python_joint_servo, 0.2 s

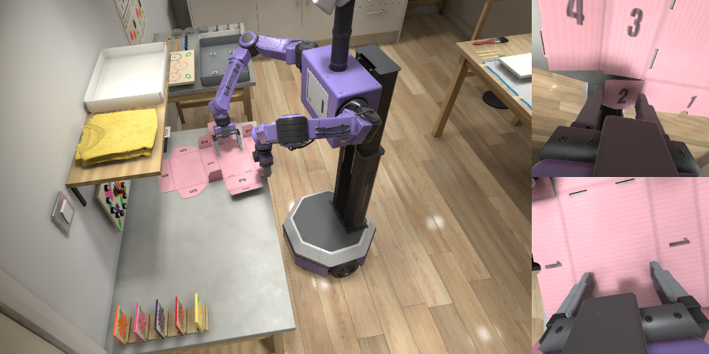R joints 89 55 67 104 -61 -57 -36, 474 -165 19, 0 42 -91, 100 0 0, 94. L joints 114 14 48 117 -67 -52 105, 362 26 35, 0 -7 -100, 1 -100 7, 55. Torso joints 745. Base. Camera 616 1045 1150, -16 -65 -74, -95 30 -6
right.servo_j([1.549, 0.961, 1.162, 1.808, -1.060, -1.001, -0.630])
right.gripper.move(0.094)
left.servo_j([1.995, 0.242, 0.836, 2.043, -1.177, -0.905, 1.829])
left.gripper.move(0.055)
torso.move(0.745)
base.move(0.000, 0.000, 0.000)

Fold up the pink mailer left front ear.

right.servo_j([1.528, 0.952, 1.160, 1.793, -1.065, -0.980, -0.649])
left.servo_j([2.022, 0.228, 0.908, 2.021, -1.083, -0.963, 1.822])
left.gripper.move(0.052)
